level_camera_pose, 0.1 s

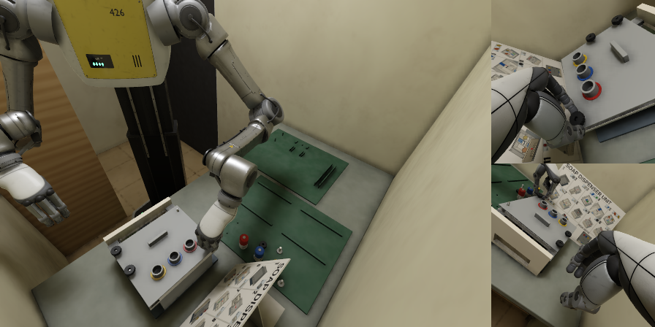R -477 538 365, 7 100 -5, 81 -9 -58, 33, tips 15 26 135, 25 75 135, 6 76 135, -11 76 131. L -63 618 336, 0 100 1, 56 -1 83, 11, tips 15 -31 134, 17 -69 136, 7 -49 67, -11 -47 60. Base. Camera 752, 4 67 74, 100 -6 0
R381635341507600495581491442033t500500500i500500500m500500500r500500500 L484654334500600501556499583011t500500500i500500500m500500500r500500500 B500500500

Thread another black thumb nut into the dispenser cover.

L484654334500600501556499583012r500501500
